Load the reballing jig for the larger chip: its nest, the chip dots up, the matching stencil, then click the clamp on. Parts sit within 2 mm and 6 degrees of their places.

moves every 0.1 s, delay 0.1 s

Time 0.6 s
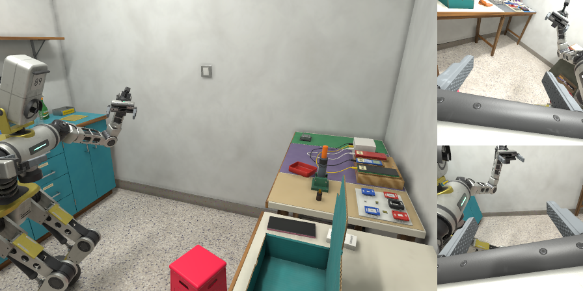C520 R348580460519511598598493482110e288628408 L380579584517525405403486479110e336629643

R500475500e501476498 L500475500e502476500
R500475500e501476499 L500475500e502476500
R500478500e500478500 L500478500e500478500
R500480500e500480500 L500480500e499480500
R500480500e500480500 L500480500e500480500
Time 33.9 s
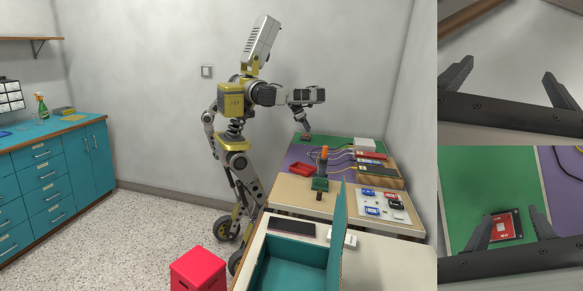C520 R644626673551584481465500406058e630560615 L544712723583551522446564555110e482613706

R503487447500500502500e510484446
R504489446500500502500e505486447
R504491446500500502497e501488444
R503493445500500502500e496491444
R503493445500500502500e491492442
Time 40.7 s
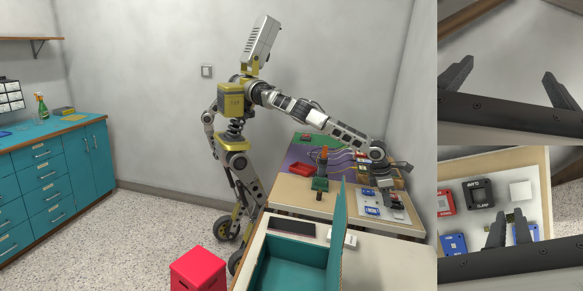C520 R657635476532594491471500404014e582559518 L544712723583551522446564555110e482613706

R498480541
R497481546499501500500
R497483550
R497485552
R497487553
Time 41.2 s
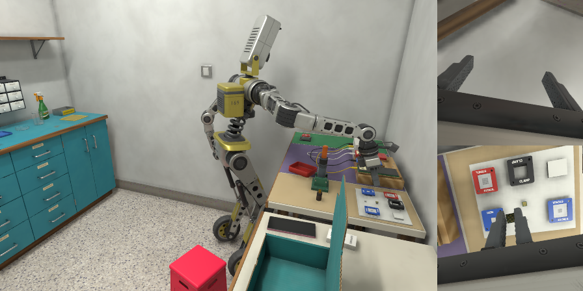C520 R655625498533594489470499405014e567561515 L544712723583551522446564555110e482613706

R497489553
R497491553
R497493554501501500500
R497493554
R497494553e515500502
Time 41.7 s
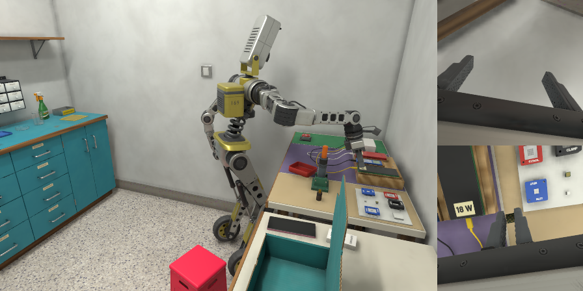C520 R654619527533594489470500405014e566560515 L544712723583551522446564555110e482613706

R497495553
R497496554
R497498554500501501500
R497498554
R497499553
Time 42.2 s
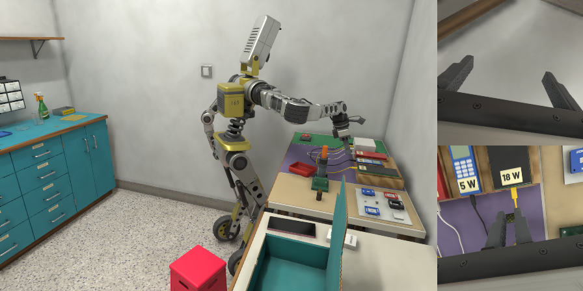C520 R652617556533594489469500405014e578558517 L544712723583551522446564555110e482613706

R497499553
R497500553501501500500e543492521
R497500554e545489527
R497500554
R497500553
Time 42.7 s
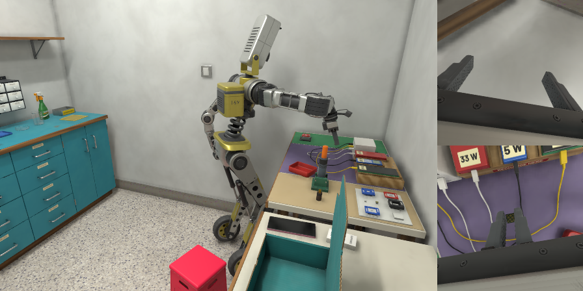C520 R650616586532594489468500405014e601554527 L544712723583551522446564555110e483613706

R497501553500501500500
R497502554
R497502554e535496550
R497502554e530496552
R497502553e525499553
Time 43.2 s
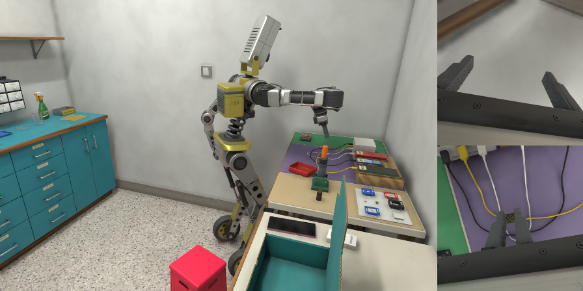C520 R648617615532594488467500406014e624551551 L544712723583551522446564555110e482613706

R497503553501501500500e520501552
R497504554
R497505554
R497506553500500500500
R496509552
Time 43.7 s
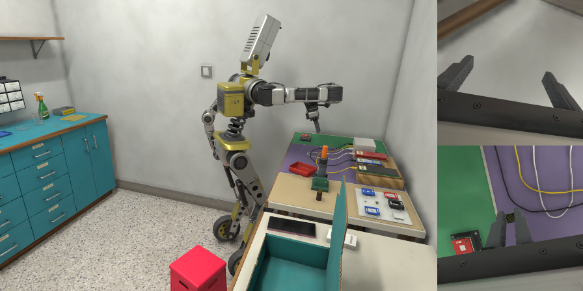C520 R647619644532594488466500406014e634552580 L544712723583551522446564555110e483613706

R496511553
R497514552
R498517549501500500500
R498520544
R498521536
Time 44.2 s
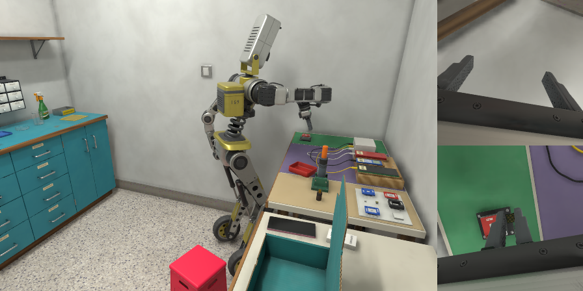C520 R645625672532594488465499406014e632559609 L544712723583551522446564555110e483613706

R499521521500500499500
R501520508
R501513501
hold
hold
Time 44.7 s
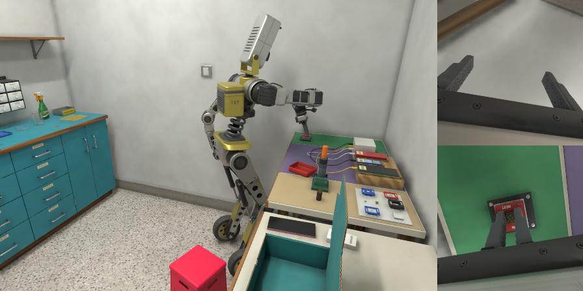C520 R644636683532594487465499406014e627566620 L544712723583551522446564555110e483613706

hold
R500501500
R500502500
R500503500
R500503500
R500502500
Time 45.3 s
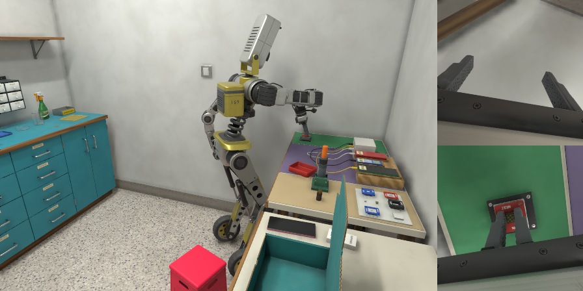C520 R644636683532594488465500406014e627566620 L544712723583551522446564555110e483613706

hold
hold
R500500500500500500505
hold
hold
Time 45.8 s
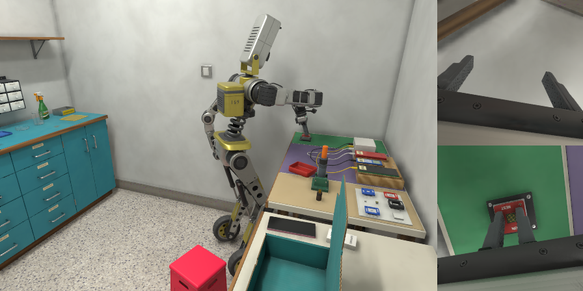C520 R644637683532594488465500406019e627566620 L544712723583551522446564555110e483613706

hold
R500495500500500500506
R500486500
R499480500500500500534
R498480501
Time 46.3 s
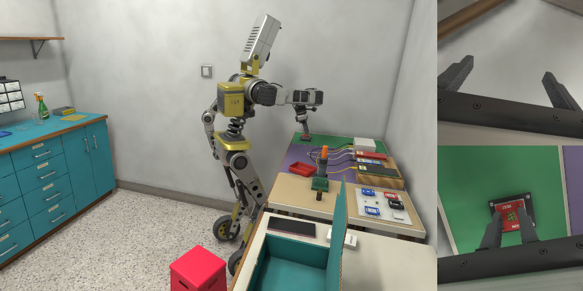C520 R644633683532594488465500406040e627565620 L544712723583551522446564555110e483613706

R497485501
R498493501
R500498500
hold
hold
R499494488
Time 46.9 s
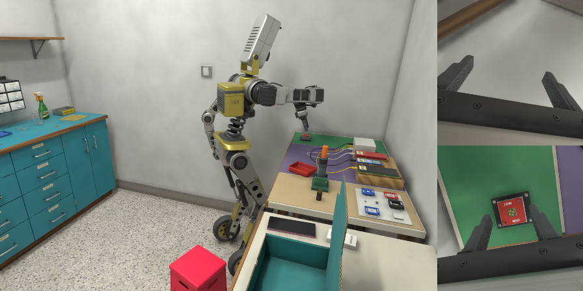C520 R643628683532594488465500406059e628561619 L544712723583551522446564555110e483613706

R498488474500500499500
R499484463e513485465
R499483456500500499500e511483459
R499483451499501499500
R500484448499501499500
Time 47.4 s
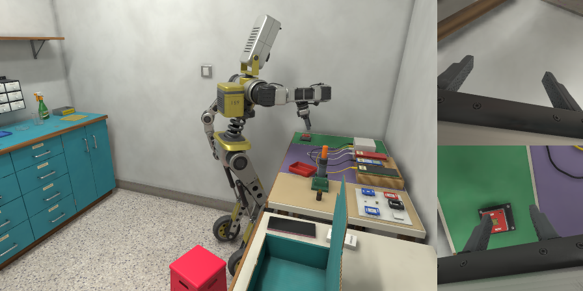C520 R643621669534593488465501406059e633556605 L544712723583551522446564555110e482613706

R502486447499500499500
R504488446499500499500
R504490445498500499500
R505491446498500499500
R506493446499500498500e485494448
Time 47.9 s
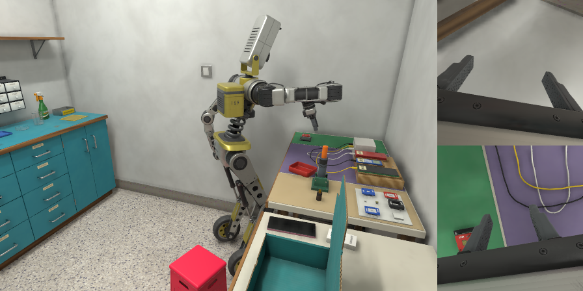C520 R644614640536592487465500406059e633550577 L544712723583551522446564555110e482613706

R507494446e479493445
R507495446499500499500
R507495446499500499500
R508495446499501498500
R508497446499501498500
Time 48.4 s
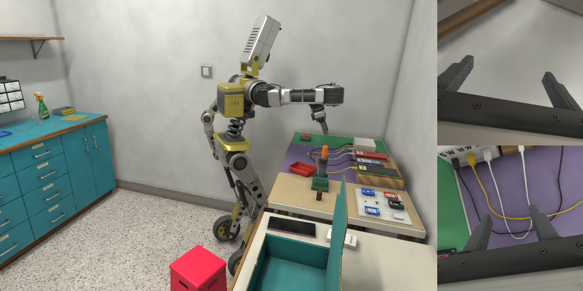C520 R647611610539591486465501406059e621549547 L544712723583551522446564555110e482614706

R509498446
R510499446499500498500
R510500446499500498500
R510500446
R510500446499500498500
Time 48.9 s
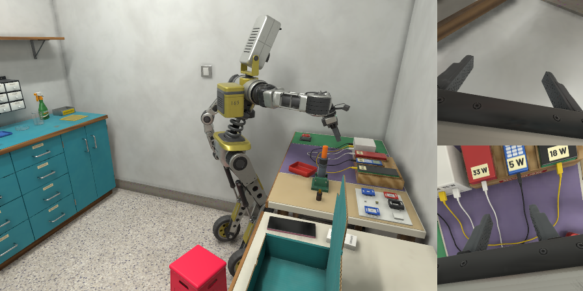C520 R652610581542590485465501406059e597554525 L544712723583551522446564555110e482613706

R510500446
R510501446499500498500
R511502447499500498500
R512503447e475508495
R512504447499500498500e479508497
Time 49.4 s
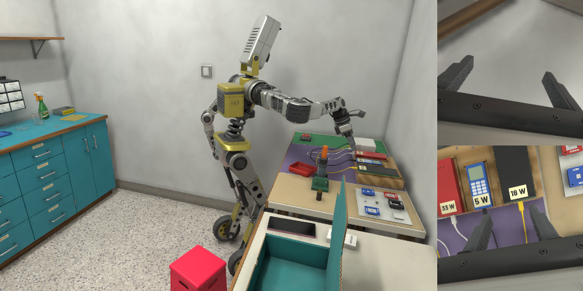C520 R658610551544588484465501406059e576558517 L544712723583551522446564555110e482614706

R512505447e485506498
R512506447499500498500
R513510448
R515513450499501498500
R517519453498500498500
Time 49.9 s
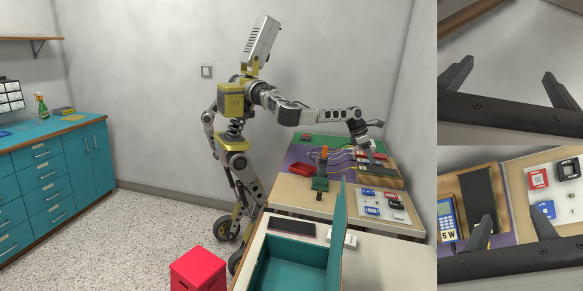C520 R665614522547587483465501406059e569561515 L544712723583551522446564555110e482614706

R518526459
R519533469499500499500
R519537480
R515532488
R511523492500500499500
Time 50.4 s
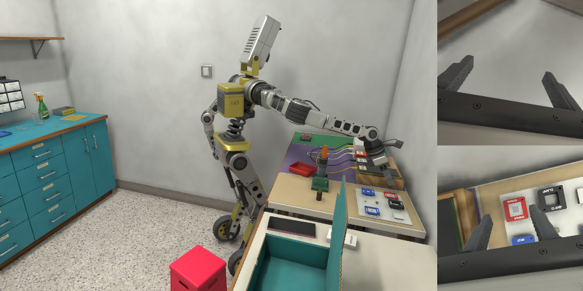C520 R675629502548586482465500406059e580559517 L544712723583551522446564555110e482613706

R506512496
hold
hold
hold
R500507500
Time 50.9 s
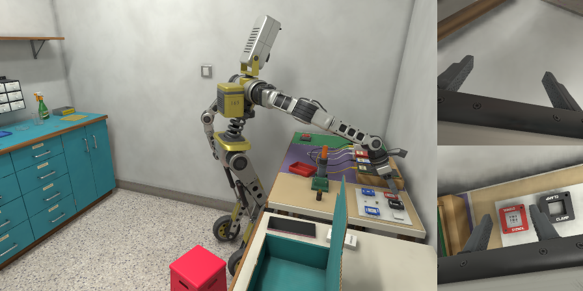C520 R678635500549585482465500406059e585559519 L544712723583551522446564555110e482613706

R500513499
R500515499
R500512500
R499507500
hold
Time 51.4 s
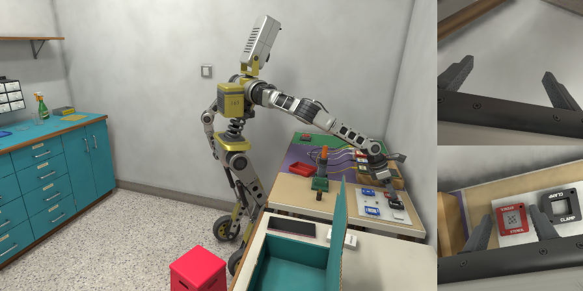C520 R678640500549585482465500406059e588559520 L544712723583551522446564555110e482613706

hold
R500500500500501500497
hold
R500500500500500500497
R500500500
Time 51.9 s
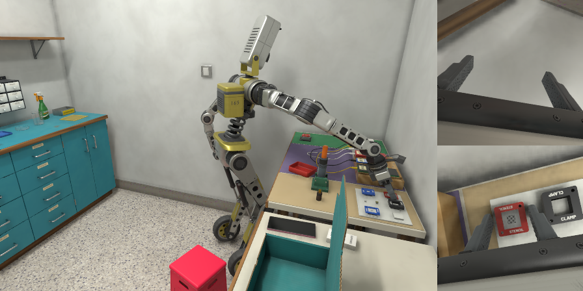C520 R678641500549585481464500407053e588559520 L544712723583551522446564555110e482613706

R500500500500500500497
hold
R500500500500500500497
hold
R500500500500500500497
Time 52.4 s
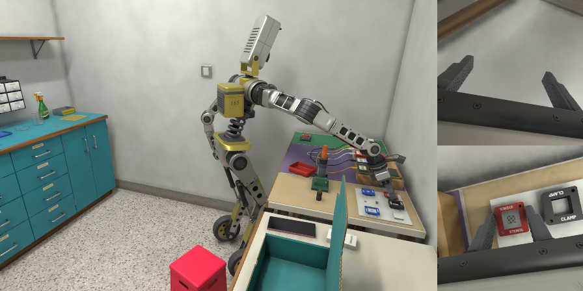C520 R678641500549585481464500407047e588559520 L544712723583551522446564555110e482613706

hold
R500499500
R500494500
R500488500
R500485500
R500487500
R500493500
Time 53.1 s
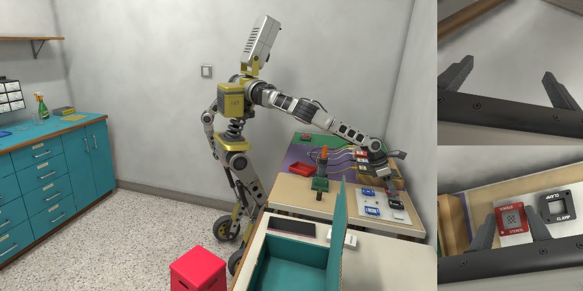C520 R678636500549585481464500407047e586559519 L544712723583551522446564555110e482613706

hold
hold
R500487502
R499473506
R498464515
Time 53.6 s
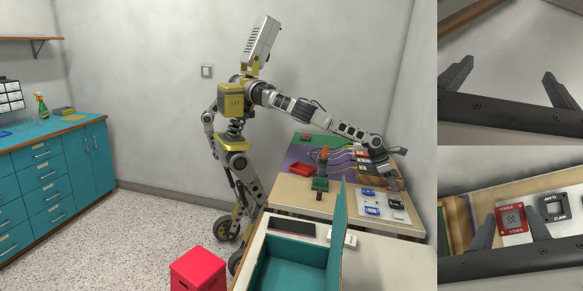C520 R678631500549585481464500407047e584559519 L544712723583551522446564555110e482614706

R496461524
R494463534
R492469543
R492476548
R492482551
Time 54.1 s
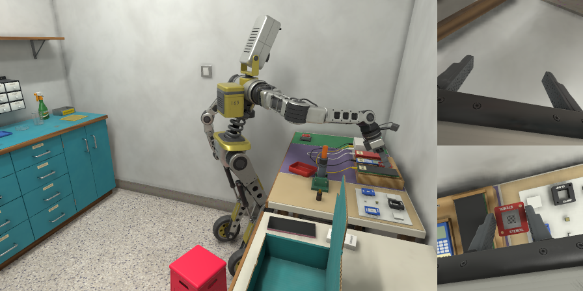C520 R674612518549585481464500407047e577558517 L544712723583551522446564555110e482613706

R491486553
R491488553
R491491553
R490493554
R491494554
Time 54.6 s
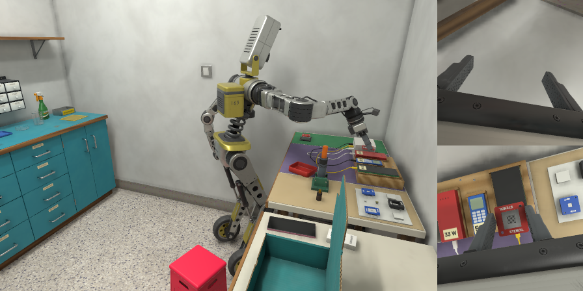C520 R669605546549585481464500407047e580557518 L544712723583551522446564555110e482613706

R491496554
R491497554e532490514 Le501500500
R490498554
R490497554
R490501555
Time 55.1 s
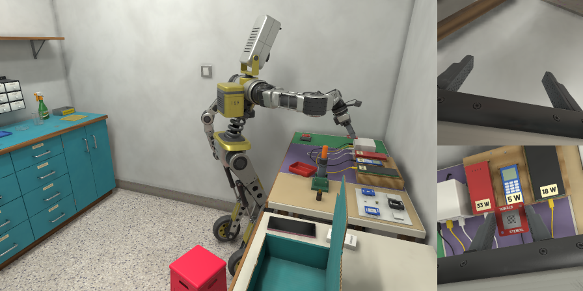C520 R664603576549585481464500407047e596553524 L544712723583551522446564555110e482613706

R491500555
R490501554e539489537
R490501554
R490500554
R491501554
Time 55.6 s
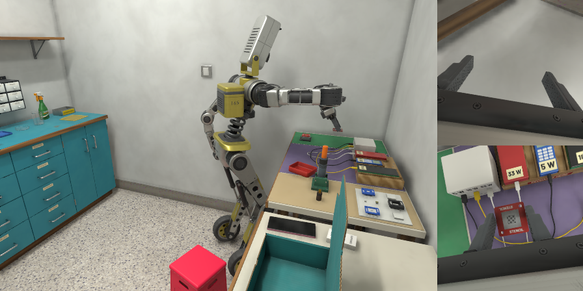C520 R658603606549585481464500407047e618548543 L544712723583551522446564555110e482614706

R491502554
R490503555e523497554
R490503555e518496557
R491504554
R490505554
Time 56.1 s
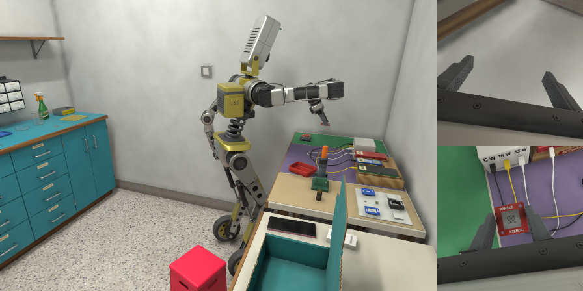C520 R653604635549585481464500407047e632546572 L544712723583551522446564555110e482613706

R490506554
R490507554
R490510553
R491514551
R492524547
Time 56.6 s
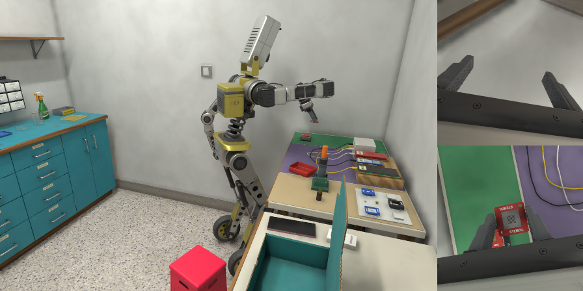C520 R647609665549585481464500407047e633550602 L544712723583551522446564555110e482613706

R493532540
R495539531
R497541522
R499535512
R500526504
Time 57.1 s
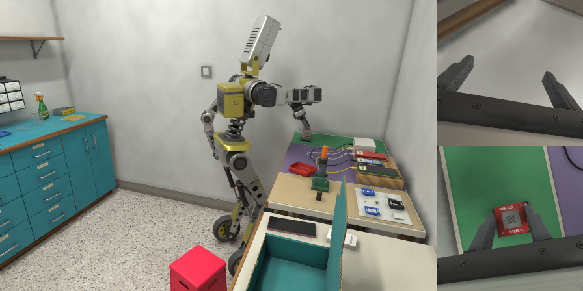C520 R644628682549585481464500407047e626562623 L544712723583551522446564555110e482613706

R500514500
hold
hold
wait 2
R501502500
R501505500
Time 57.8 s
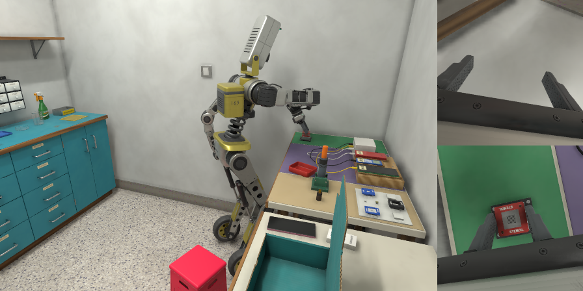C520 R644633683549585481464500407047e625566624 L544712723583551522446564555110e482613706

R500506500
R500506500
R500507500
R500508500
hold
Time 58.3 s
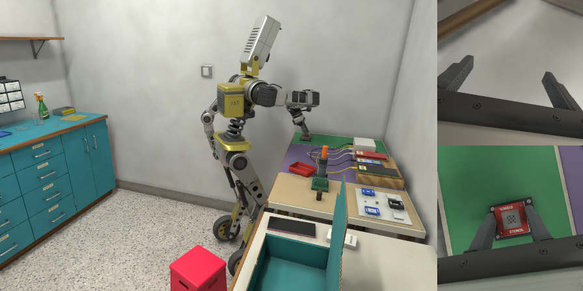C520 R644636683549585481464500407047e625567625 L544712723583551522446564555110e482613706

hold
R500502500500500500510
hold
hold
hold
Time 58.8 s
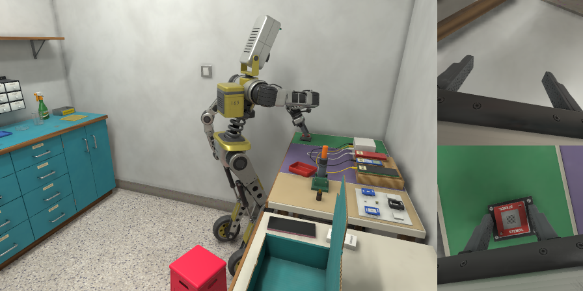C520 R644637683549585481464500407057e624568625 L544712723583551522446564555110e482614706

R500498500
R499491501
R498483501
R498481501
R499485500
R500491500
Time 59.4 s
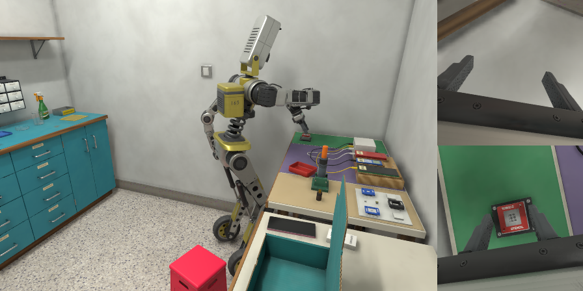C520 R644631683549585481464500407057e625565624 L544712723583551522446564555110e482613706

hold
R500500500
hold
R500499498
R501494488
R503487476
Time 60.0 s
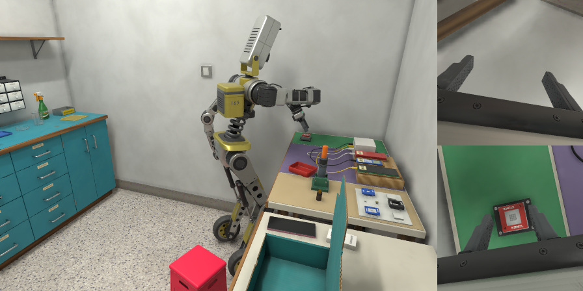C520 R644629683549585481464500407057e625564624 L544712723583551522446564555110e482613706

R505483465
R506481458e515482460
R507481453e512481456
R507482450
R507485448
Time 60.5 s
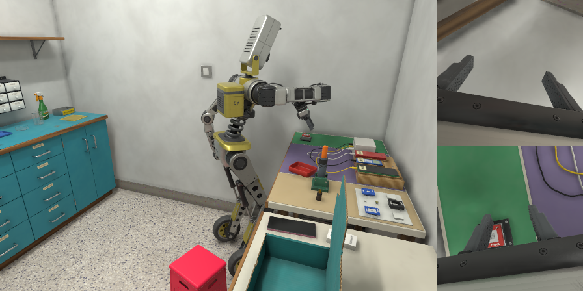C520 R646620664550585482464501407057e633556605 L544712723583551522446564555110e482613706

R507487448
R507489447
R508490447
R508491447
R507493446e483492446
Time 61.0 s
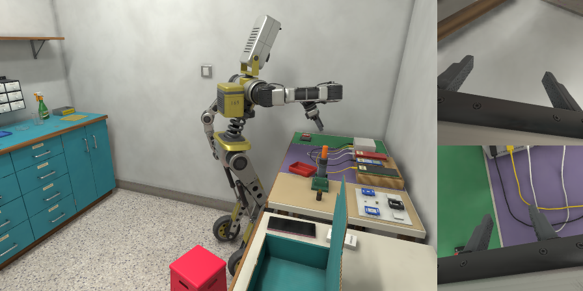C520 R650613635549585482464501407057e633550575 L544712723583551522446564555110e482613706

R507495446
R508495447
R507496447
R507497446
R507498446
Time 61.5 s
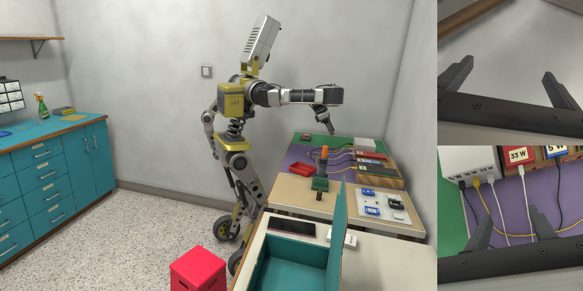C520 R654610606549585482464501407057e620549545 L544712723583551522446564555110e482613706

R508499446
R508500446
R508500446
R507500446
R507501446
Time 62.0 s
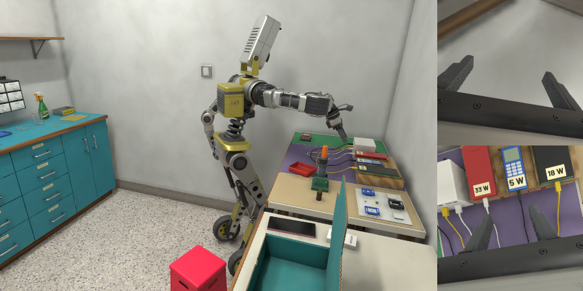C520 R659609576549585482464501407057e596554524 L544712723583551522446564555110e482613706

R507502446
R507503446
R507503446e470508493
R508504446e476509496
R508505447e481508497
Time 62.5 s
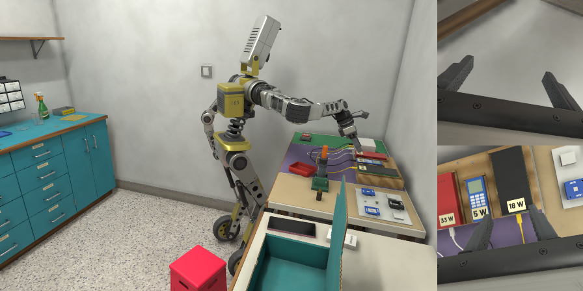C520 R663610547549585481464500407057e576559516 L544712723583551522446564555110e482614706

R507507447
R507509447
R507510447
R507513449499500499500
R507517450
